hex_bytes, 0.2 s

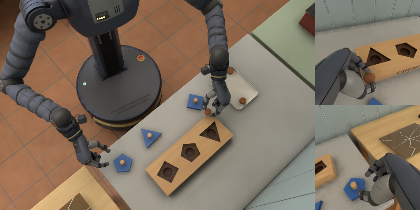R -189 1175 252, 72 70 -3, -5 1 -100, 19, tips 15 23 124, 15 70 125, 6 44 74, -10 40 66, -21 39 59. L 203 1190 442, -44 82 -37, -66 -1 75, 11, tips 15 -28 124, 15 -65 125, 7 -44 67, -9 -41 60, -21 -40 54. Base. Camera 1254, 0 93 36, 100 0 0

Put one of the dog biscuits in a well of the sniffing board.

80C8598FA7BC7D1841CAD8008008008008008008008008008008008008008008009B77269098418117B9FFF800800800800800800800800800800800800800800800800800800
